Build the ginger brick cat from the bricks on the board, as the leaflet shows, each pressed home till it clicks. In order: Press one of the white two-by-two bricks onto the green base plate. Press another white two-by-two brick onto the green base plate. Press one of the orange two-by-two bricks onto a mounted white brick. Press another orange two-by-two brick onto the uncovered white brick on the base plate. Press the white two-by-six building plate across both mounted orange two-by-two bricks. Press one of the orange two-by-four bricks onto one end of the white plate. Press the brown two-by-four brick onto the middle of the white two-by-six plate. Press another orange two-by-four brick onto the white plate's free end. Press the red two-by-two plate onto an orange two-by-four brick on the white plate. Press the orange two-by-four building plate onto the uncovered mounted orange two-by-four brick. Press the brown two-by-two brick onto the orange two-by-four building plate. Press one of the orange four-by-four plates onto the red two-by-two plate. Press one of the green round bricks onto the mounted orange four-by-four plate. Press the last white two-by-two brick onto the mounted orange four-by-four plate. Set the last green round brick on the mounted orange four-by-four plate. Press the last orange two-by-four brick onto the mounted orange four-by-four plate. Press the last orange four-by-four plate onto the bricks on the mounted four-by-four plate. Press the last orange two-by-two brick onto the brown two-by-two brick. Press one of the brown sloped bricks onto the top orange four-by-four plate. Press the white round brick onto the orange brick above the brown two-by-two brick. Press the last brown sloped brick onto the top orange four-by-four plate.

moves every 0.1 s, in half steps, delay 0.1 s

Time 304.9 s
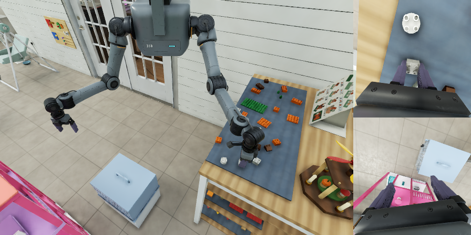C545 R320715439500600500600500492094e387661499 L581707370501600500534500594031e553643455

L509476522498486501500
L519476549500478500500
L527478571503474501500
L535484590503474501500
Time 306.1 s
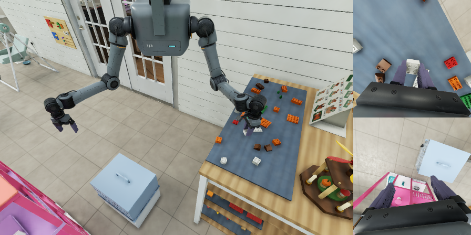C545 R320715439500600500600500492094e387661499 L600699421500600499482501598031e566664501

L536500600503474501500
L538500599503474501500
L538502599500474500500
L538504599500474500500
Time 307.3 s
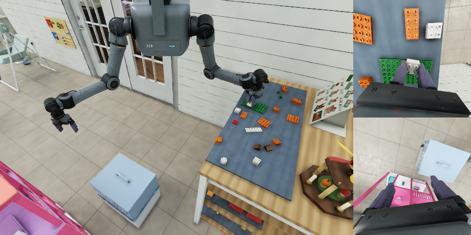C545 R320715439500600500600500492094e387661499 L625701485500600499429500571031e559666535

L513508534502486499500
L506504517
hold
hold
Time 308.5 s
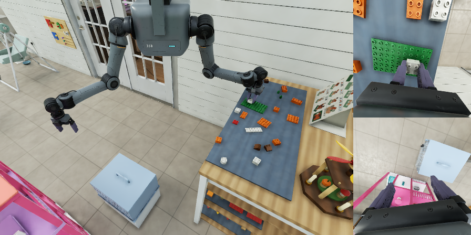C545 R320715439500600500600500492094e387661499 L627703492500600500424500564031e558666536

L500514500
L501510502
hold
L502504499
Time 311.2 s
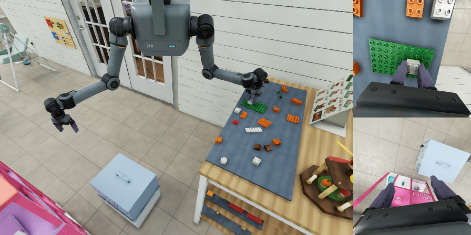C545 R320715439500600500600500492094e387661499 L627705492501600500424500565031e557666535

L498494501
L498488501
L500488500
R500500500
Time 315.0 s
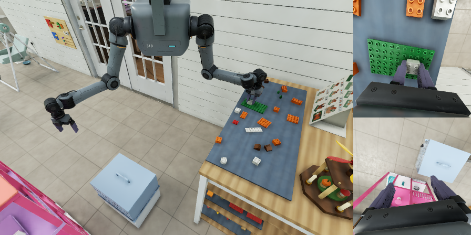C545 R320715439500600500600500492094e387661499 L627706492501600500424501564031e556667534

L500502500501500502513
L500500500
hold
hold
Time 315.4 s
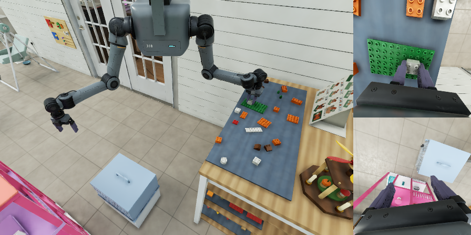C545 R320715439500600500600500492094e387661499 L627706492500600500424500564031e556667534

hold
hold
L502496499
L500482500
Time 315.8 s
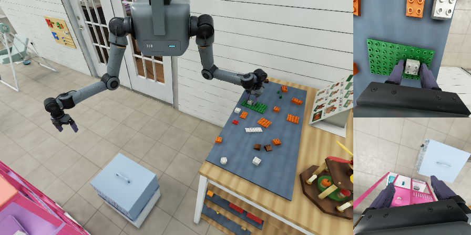C545 R320715439500600500600500492094e387661499 L627705492500600500423500564044e557666534

L499464496
L496460478e498502490
L492464456e476516454
L483472427e468520429
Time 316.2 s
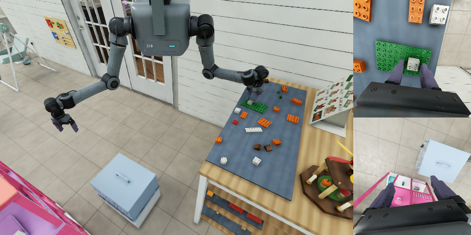C545 R320715439500600500600500492094e387661499 L626697487500600500424500564044e556667532

L480476409500502500505e469516413
L478480399e475510407
L478488397e481504411
L478492397e495498427
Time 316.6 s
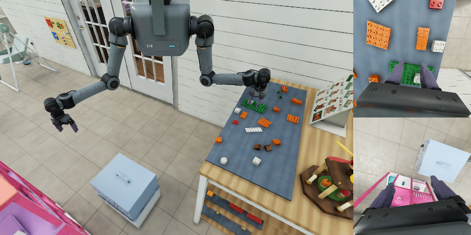C545 R320715439500600500600500492094e387661499 L621693466500600500424500565049e551669512

L478494397
L478498397
L478500397
L477500395498502501500
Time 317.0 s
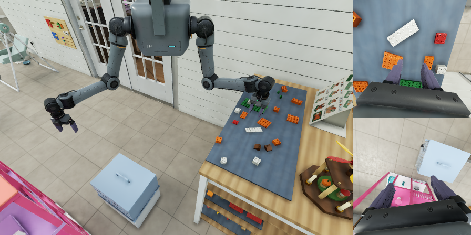C545 R320715439500600500600500492094e387661499 L617693446500600501424499565049e554668504

L477502395
L478504397
L478504397
L478506397499502498500
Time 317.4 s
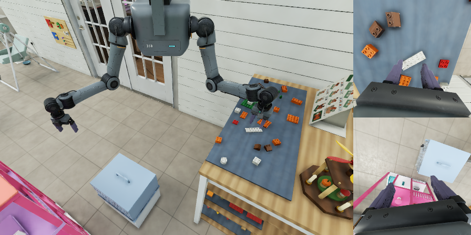C545 R320715439500600500600500492094e387661499 L611693420499600501425499566049e560663490

L477508395
L478508397
L476508398
L478510397
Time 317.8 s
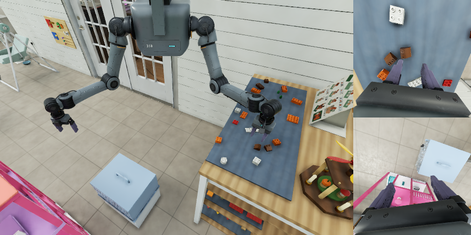C545 R320715439500600500600500492094e387661499 L606695397500600501425500566049e563655475

L476512400498502501500
L481512411
L484512425
L487512445
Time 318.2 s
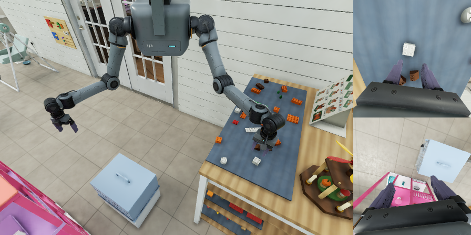C545 R320715439500600500600500492094e387661499 L603697379500600501426500567049e564646462

L491510465
L496506484
hold
hold
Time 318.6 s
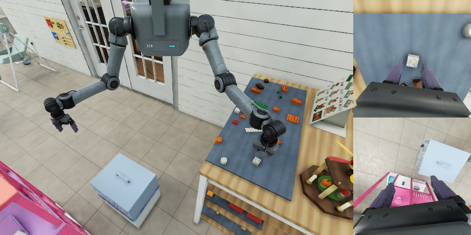C545 R320715439500600500600500492094e387661499 L601699373500600500426500567049e564639455

L497512497500502500500
L493524494
L496530495
L499532498
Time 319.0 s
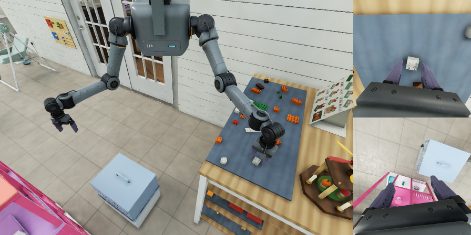C545 R320715439500600500600500492094e387661499 L600703372500600500426500568049e564637454

L500526500
L500514500
hold
L500502500
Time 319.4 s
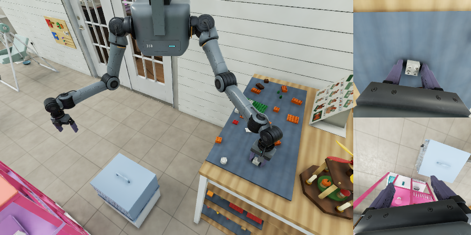C545 R320715439500600500600500492094e387661499 L600707372500600500426500568049e564636453

L500502500498500501460
L500500500500500500460
L500500500500502500460
L500498500500500500460
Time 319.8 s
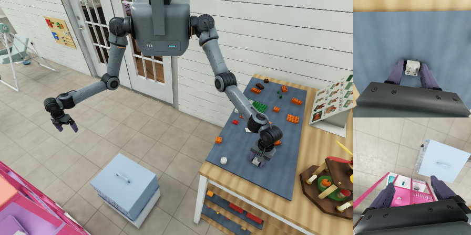C545 R320715439500600500600500492094e387661499 L600707372500600500427500568032e564637453

L500500500500500500469
hold
L500498500
L503484507
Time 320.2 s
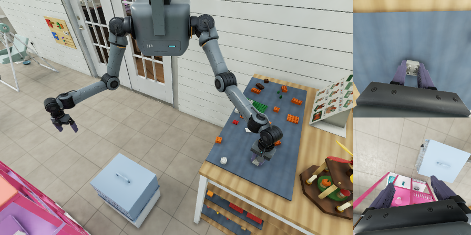C545 R320715439500600500600500492094e387661499 L600707372500600500427500568031e564637453

L507472519
L517466543500498500500
L524468568
L530474589
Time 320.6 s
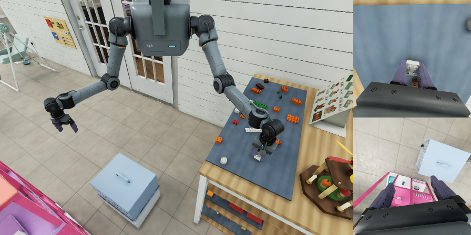C545 R320715438500600500600500492094e387661499 L604700380500600499426501567031e563646462

L533480597
L534486600503498501500
L537492602
L537496602e490536564
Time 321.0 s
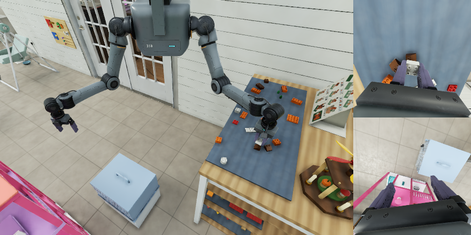C545 R320715439500600500600500492094e387661499 L611696402500600500426500567031e564657478

L537498602500498500500
L535500602
L536502600
L536502600
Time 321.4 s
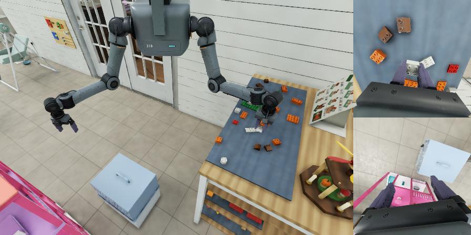C545 R320715439500600500600500492094e387661499 L619696424500600499425500566031e561663491

L536504600502498499500
L536506600
L536506600
L536506598
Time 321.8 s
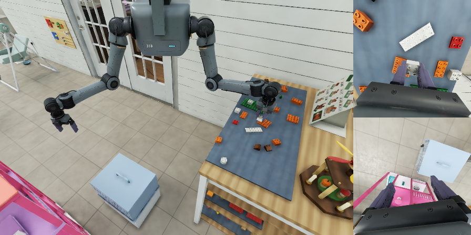C545 R320715439500600500600500492094e387661499 L627697447500600500424500565031e558666501

L536508598500498500500
L536510600e489506521
L535512596
L530512585
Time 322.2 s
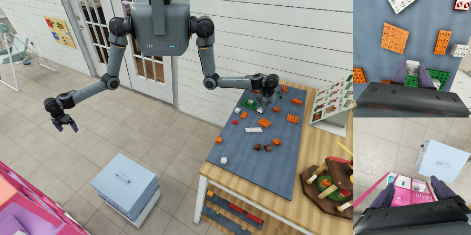C545 R320715439500600500600500492094e387661499 L635699468500600499424500565031e556668506

L525512572502498499500
L518512553
L513510534
L506506517
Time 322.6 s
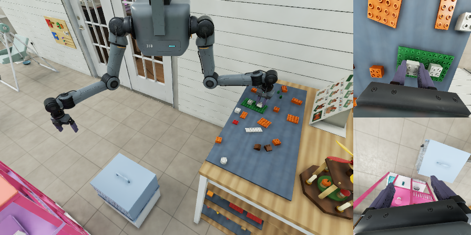C545 R320715439500600500600500492094e387661499 L639702481500600500423500564031e556668509

hold
hold
hold
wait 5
L497508497
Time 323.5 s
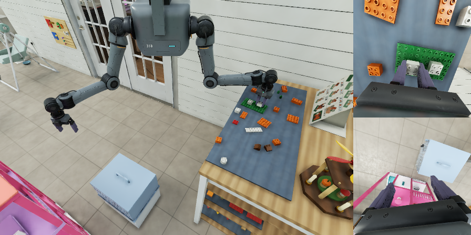C545 R320715439500600500600500492094e387661499 L640702481500600500423500564031e556668509

L496516495
L497514497
L499508498
L502504499
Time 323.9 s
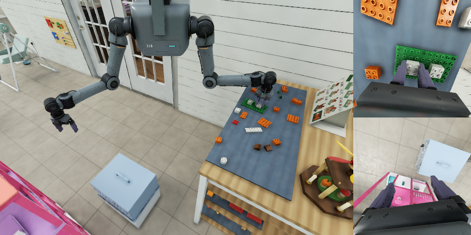C545 R320715439500600500600500492094e387661499 L639705481500600500423500564031e555668509

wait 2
L501502502
hold
L499502503
L498502501
hold
L497502499
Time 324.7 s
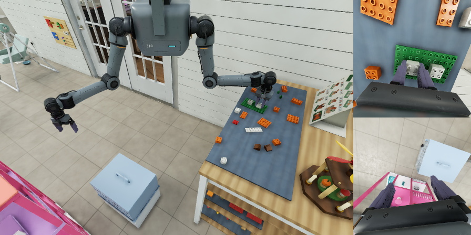C545 R320715439500600500600500492094e387661499 L639705481500600500423500564031e555668509

L499502498
L500504500
L498506501
L498510501
L496514501
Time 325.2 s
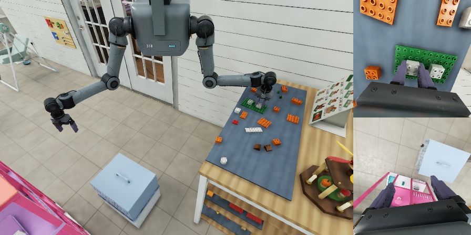C545 R320715439500600500600500492094e387661499 L639705481500600500423500564031e555668510

L496516501
L496516501
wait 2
L498508501
L500502500501500502513
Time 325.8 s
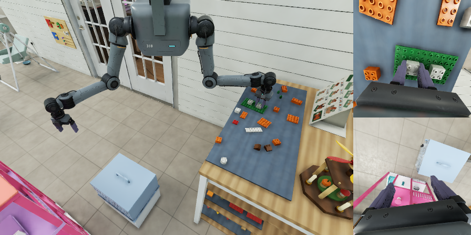C545 R320715439500600500600500492094e387661499 L639706481500600500423500564031e555669510

L500500500
L500500500500500500500
hold
hold
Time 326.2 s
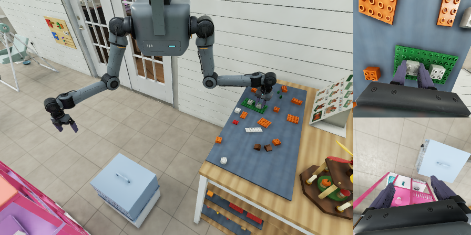C545 R320715439500600500600500492094e387661499 L639706481500600500423500564032e555669510

hold
L500496500
L500480500
L504464499
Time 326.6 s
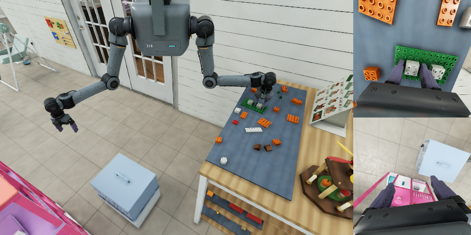C545 R320715439500600500600500492094e387661499 L639705481500600500423500564044e555668509

L517458494500498500500
L536460488500496500500
L566474481500494500500
L589490474500492500505
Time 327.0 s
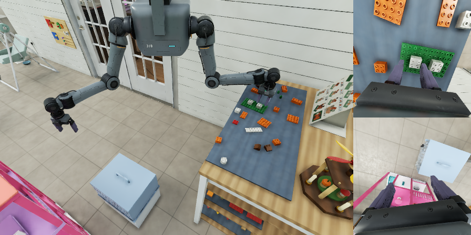C545 R319715439500600500600500492094e387661499 L645696479500600500422500563044e565666507

L591502474500492500500
L579510478500492500500
L556516485500494500500
L534516489499496498500
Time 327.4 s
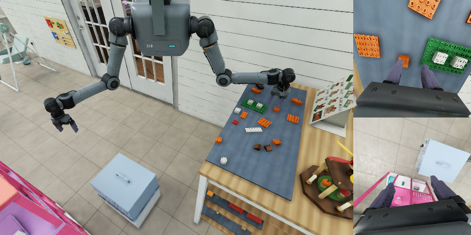C545 R320715439500600500600500492094e387661499 L663697474499600500418499558049e580658502

L517512494
hold
hold
hold
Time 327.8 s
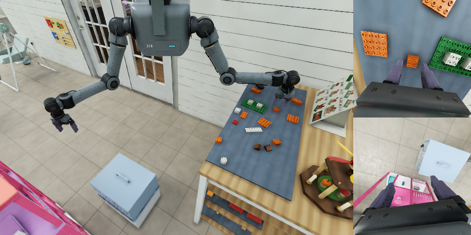C545 R320715439500600500600500492094e387661499 L666699473500600500418500557049e581657502

L500510500
L499522498
L499532498
L500534500
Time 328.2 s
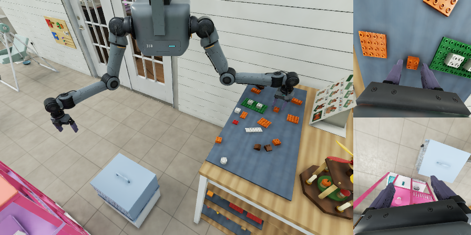C545 R320715439500600500600500492094e387661499 L666703472500600500418500557049e581657502

L500526500
L500514500
L500506500
hold
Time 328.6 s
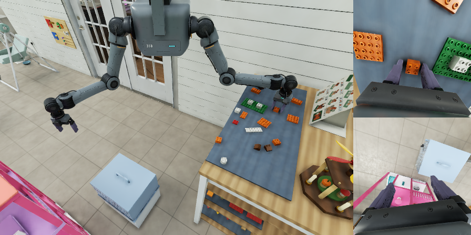C545 R320715439500600500600500492094e387661499 L666707472500600500418500557049e581658502

hold
L500500500500500500460
L500500500500500500460
L500500500500500500460
hold
L500500500500500500460
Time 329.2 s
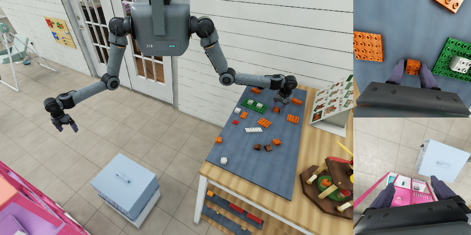C545 R320715439500600500600500492094e387661499 L666707472500600500418500557031e581658502

L500500500500500500469
L500498500
L498484501500502500500
L491470504
L471464509500504500500
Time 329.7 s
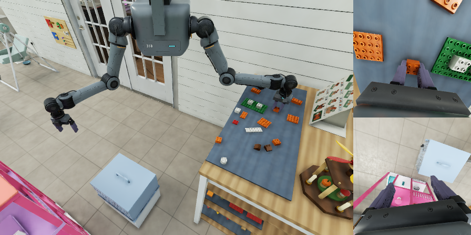C545 R320715439500600500600500492094e387661499 L666705473500600500418500557031e580658502

L446466516501506502500
L426472524501506502500
L418478527500506500500e428532515
L422486526500506500500
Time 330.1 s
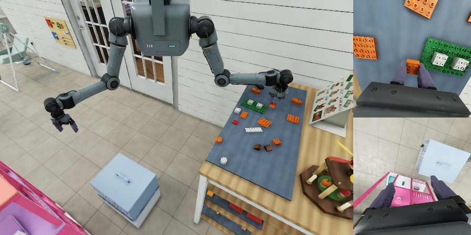C545 R320715439500600500600500492094e387661499 L653698477501600500421500561031e567665506

L433494521501506502500
L454502515
L472506511501502502500
L487504505
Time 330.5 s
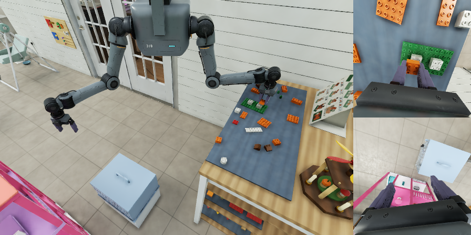C545 R320715439500600500600500492094e387661499 L640697481500600500423500564031e558668508

hold
hold
hold
L500500500
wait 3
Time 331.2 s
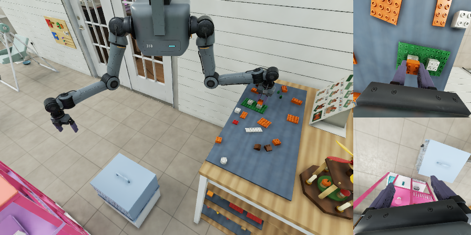C545 R320715439500600500600500492094e387661499 L639697481500600500423500564031e557668508

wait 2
L500508500
L500516500
L500514500
L499510498
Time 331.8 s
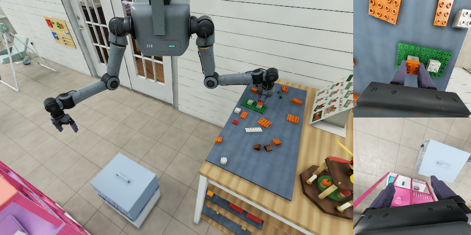C545 R320715439500600500600500492094e387661499 L639700481500600500423500564031e557668509

hold
L502502499
hold
L501500502
hold
L499502503
L496502501
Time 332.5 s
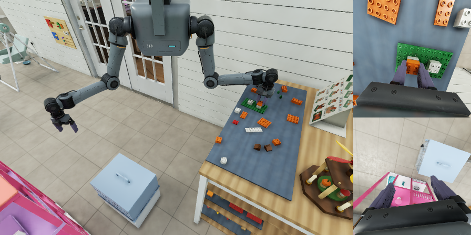C545 R320715439500600500600500492094e387661499 L639700481500600500423500564031e556668509

L496502500
L497502497
L499502496
L499504498
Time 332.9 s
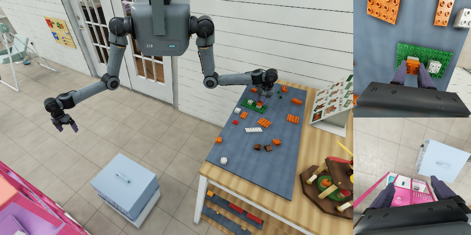C545 R320715439500600500600500492094e387661499 L639700481500600500423500564031e556668509

L500506500
L498510501
L498514501
L498516501
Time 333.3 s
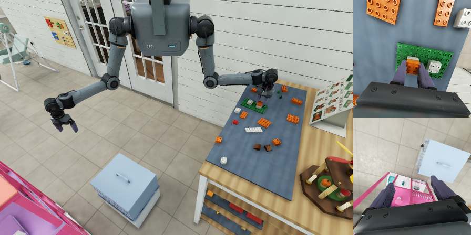C545 R320715439500600500600500492094e387661499 L639701481500600500423500564031e556668509

L496516501
hold
hold
hold
L498508501
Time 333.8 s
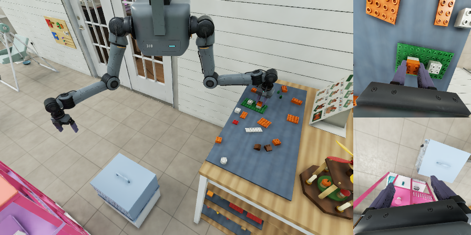C545 R320715439500600500600500492094e387661499 L639701481500600500423500564031e556668509

L500502500500500500513
L500500500
hold
hold
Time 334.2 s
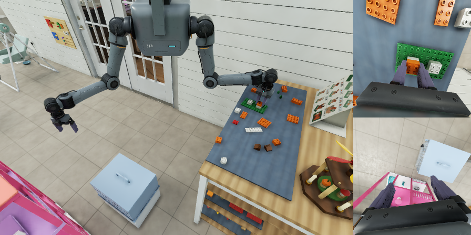C545 R320715439500600500600500492094e387661499 L639701481500600500423500564036e556668509

hold
hold
L500496500
L500480500
L500464496500502500500
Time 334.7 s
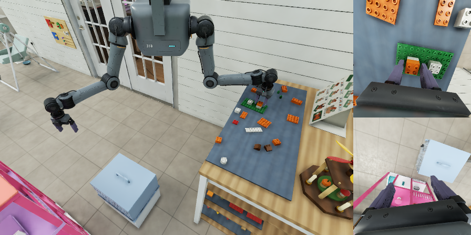C545 R320715439500600500600500492094e387661499 L639700481500600500423500564044e556668509

L501458476500508500500
L501458452500514500500
L501466425500518500500
L499478402500522500505
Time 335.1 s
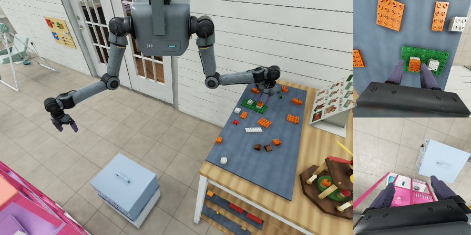C545 R320715439500600500600500492094e387661499 L639691474500600500428500569044e561666505

L499488391500524500500
L500498389500524500500
L500504389498524501500
L498508389498524501500
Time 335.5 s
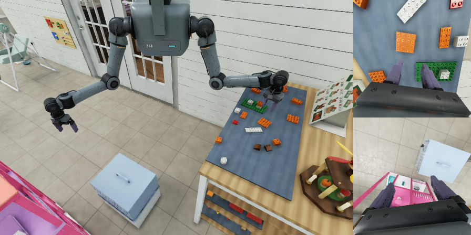C545 R320715439500600500600500492094e387661499 L639689450500600501442500581049e567662495

L498512389498524501500
L501514390500524500500
L501518390500524500500
L500522393497524499500
